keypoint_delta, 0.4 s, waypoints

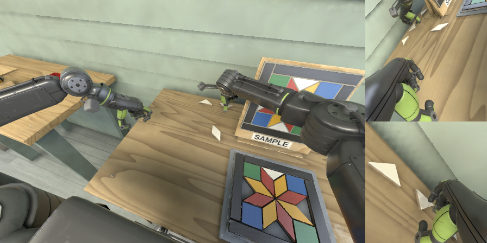R 215 449 516, 21 98 -7, 29 1 96, 25, tips 16 19 106, 16 75 108, 6 43 74, -10 40 66, -22 39 60. L -166 383 338, 5 99 -10, -87 -1 -50, 28, tips 16 -17 106, 16 -77 107, 7 -43 74, -10 -41 66, -21 -40 59. Base. Camera 474, 0 73 68, 100 0 0

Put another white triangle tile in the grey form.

R505509523513499504510498495t500501500i500500500m500500500r500500500l501501499 L501500500495499497503499502t500500500i499500501m500500499r500500499l500500500 B500500500
